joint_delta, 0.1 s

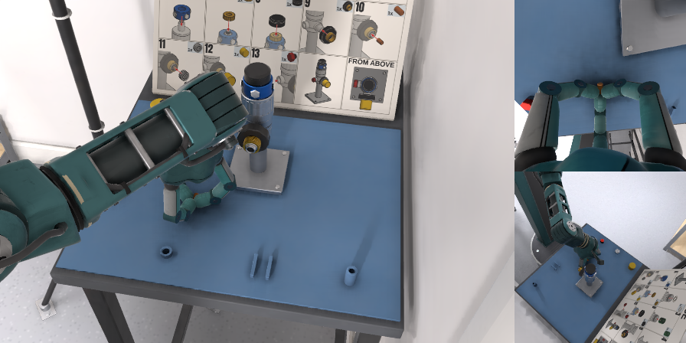R joints 31 18 70 40 -84 94, 463 -151 6, 0 0 -100, -61 -79 0, 2, tips 0 -11 136, 9 5 136, -5 3 135. Torso joints 804. Base. Camera 14 -358 613, 65 16 -74, 23 -97 -1

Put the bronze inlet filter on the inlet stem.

R500498511499492507498t500503498i495498497m501500499 B500500500
